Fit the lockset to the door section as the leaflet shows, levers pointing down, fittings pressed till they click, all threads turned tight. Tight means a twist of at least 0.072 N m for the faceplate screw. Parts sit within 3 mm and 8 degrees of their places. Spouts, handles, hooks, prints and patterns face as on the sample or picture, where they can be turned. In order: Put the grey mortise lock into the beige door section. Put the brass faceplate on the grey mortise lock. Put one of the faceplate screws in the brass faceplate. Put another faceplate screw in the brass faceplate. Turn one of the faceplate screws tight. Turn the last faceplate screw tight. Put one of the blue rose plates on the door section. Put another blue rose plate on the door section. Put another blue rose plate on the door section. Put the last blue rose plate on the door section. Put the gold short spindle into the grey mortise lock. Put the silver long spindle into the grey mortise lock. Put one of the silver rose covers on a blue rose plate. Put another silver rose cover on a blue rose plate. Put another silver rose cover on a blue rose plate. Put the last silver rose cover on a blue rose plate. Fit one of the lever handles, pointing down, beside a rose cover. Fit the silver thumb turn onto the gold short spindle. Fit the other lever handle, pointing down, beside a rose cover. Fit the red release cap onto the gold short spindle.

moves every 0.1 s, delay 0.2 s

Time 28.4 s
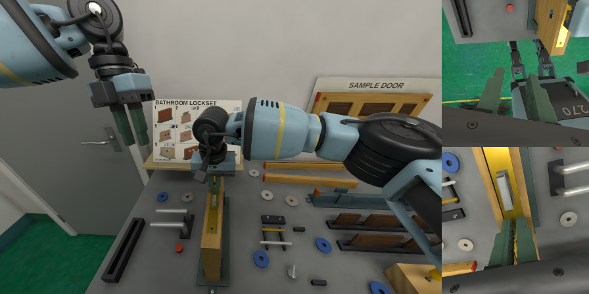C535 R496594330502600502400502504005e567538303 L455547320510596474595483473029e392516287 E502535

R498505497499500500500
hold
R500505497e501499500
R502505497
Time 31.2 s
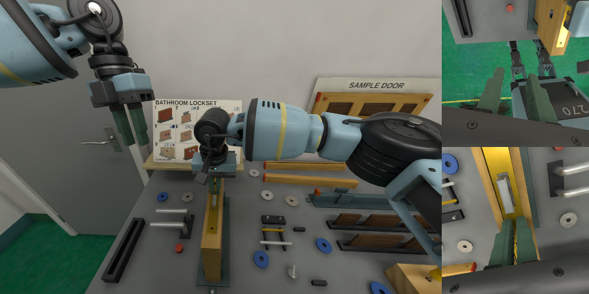C535 R496594329501600501400501504006e568537303 L455547320510596474595483473029e392516287 E502535

hold
R500502502
R500502501
R500502501
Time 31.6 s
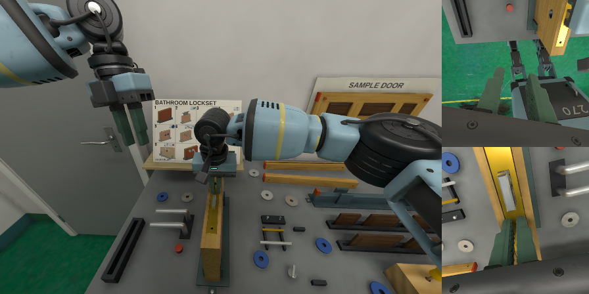C535 R497595330501600501400501504005e567537303 L455547320510596474595483473029e392516287 E502535

hold
hold
R500490501
R501478501500500500525
R507475500
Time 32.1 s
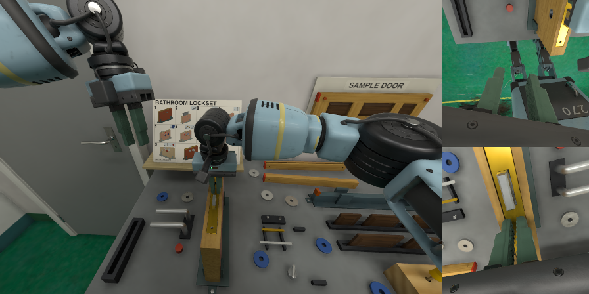C535 R497595330501600501400501504005e567537303 L455547320510596474595483473029e392516287 E502535

R517484500
R533501501
R545517504
R548532506
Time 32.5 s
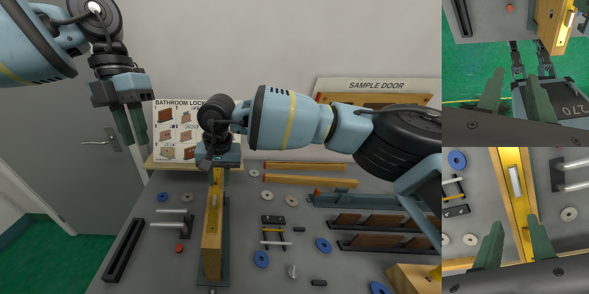C535 R500586331501600501400501504030e571533302 L455547320510596474595483473029e392516287 E502535

R545542507
R540548508e530522493
R536550509e524522492
R535551509e521524492
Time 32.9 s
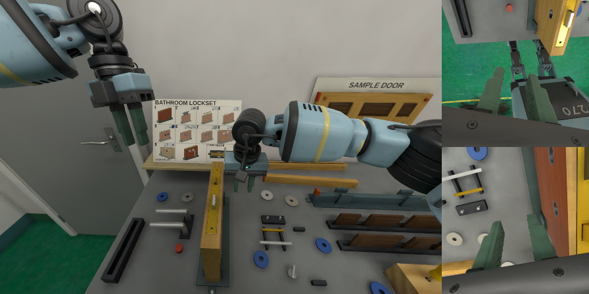C535 R522601333501600501400501504030e591542298 L455547320510596474595483473029e392516287 E502535

R535551509500500500500
R533551509
R530544510500499501500
R524535507
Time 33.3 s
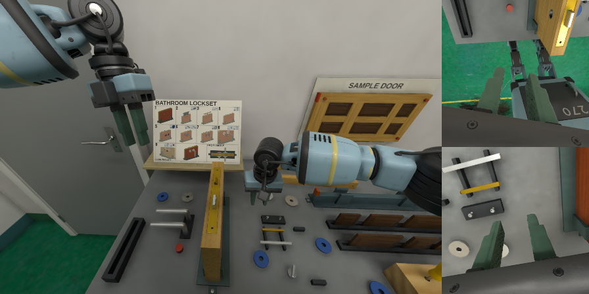C535 R537624337501600500400501504030e599553295 L455548321510596474595483474029e392516287 E502535

R518525504
R509512503
R503504501
hold
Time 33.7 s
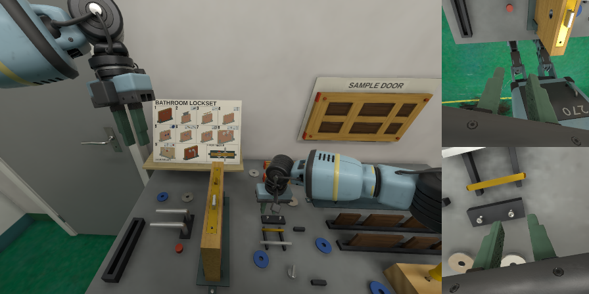C535 R546637340500600500400500503030e602559293 L455547320510596474595483473029e392516287 E502535

hold
R500505500500501500494
R500510500
R500514499
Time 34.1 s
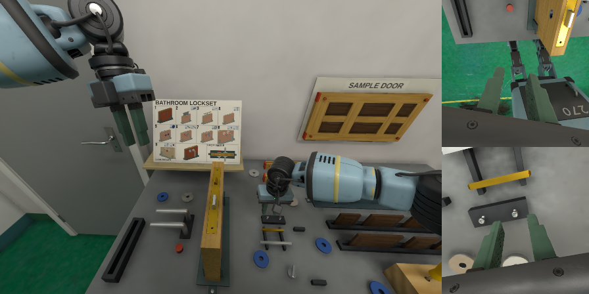C535 R547638340500600500400500503030e602559293 L455548321510596474595483473029e392516287 E502535

R500514499501501500500
R500512499
R500509500
R500506500
